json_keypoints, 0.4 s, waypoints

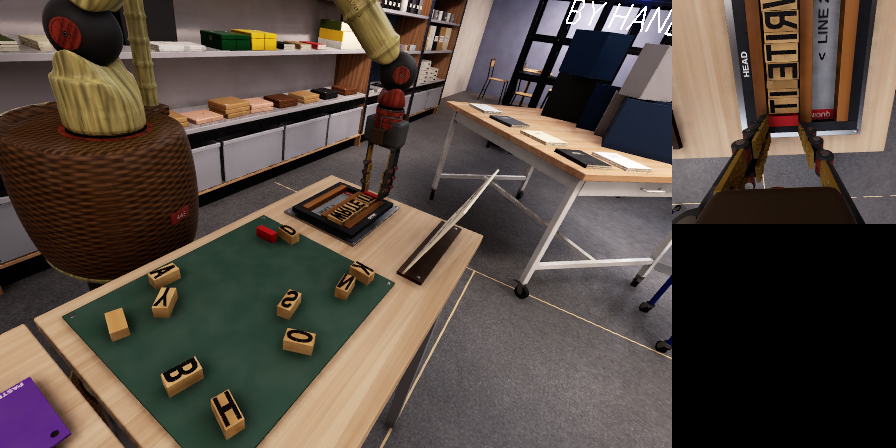R 633 224 40, 0 0 -100, -96 28 0, 41. Base. Camera 745 -567 411, -21 82 -53, 94 32 12
{"arm": {"points": [632.8, 224.3, 160.2, 661.9, 215.9, 40.2, 603.6, 232.8, 40.2]}, "base": [0.0, 0.0, 0.000]}

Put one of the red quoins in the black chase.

{"arm": {"points": [632.7, 223.7, 160.5, 669.1, 213.3, 40.5, 596.4, 234.3, 40.6]}}
